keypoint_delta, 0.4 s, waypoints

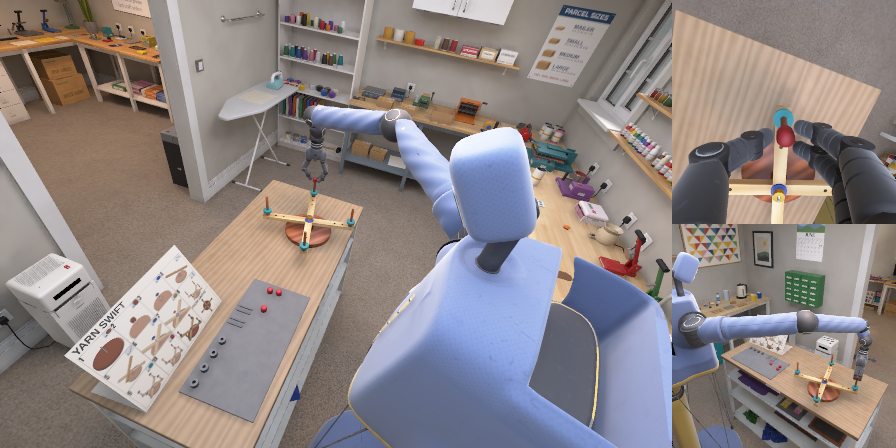R 3 886 1399, 4 100 0, 100 -4 -6, 24, tips 0 -24 177, 15 22 178, -15 23 178. Base. Camera 1093, 8 65 76, 99 -13 0

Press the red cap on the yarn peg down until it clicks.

R500497501495499499504499499t500501500i500499500m500499500
